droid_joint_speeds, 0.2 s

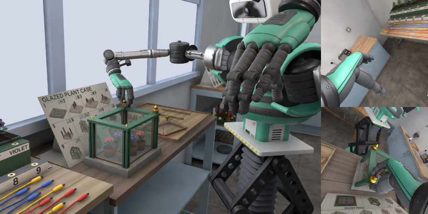R joints 95 62 -101 66 127 -103 -119, 436 -398 210, 0 0 -100, -57 82 0, 24, tips 15 27 124, 24 66 125, 6 66 125, -10 41 66, -21 39 60. L joints 67 122 -35 120 99 -80 32, 300 485 450, 0 1 -100, -91 -42 0, 96, tips 15 12 123, 21 -106 124, 4 -106 125, -13 -107 122, -28 -104 102. Torso joints 369. Base. Camera 528 887 550, -19 -95 -26, -98 18 5

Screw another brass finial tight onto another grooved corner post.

[-0.03, 0.23, 0.07, 0.21, 0.11, 0.36, 0.60, 0.82, 0.001, 0.014, 0.000, 0.000, -0.015, 0.000, 0.000, -0.015, 0.000, 0.000, 0.000, 0.000, 0.000, 0.000, 0.000, 0.00, 0.00, 0.00, 0.00, 0.00, 0.00, 0.00, 0.00, 0.000, 0.000, 0.000, 0.000, 0.000, 0.000, 0.000, 0.000, 0.000, 0.000, 0.000, 0.000, 0.000, 0.000, 0.000, 0.000, 0.000, 0.000, 0.00]
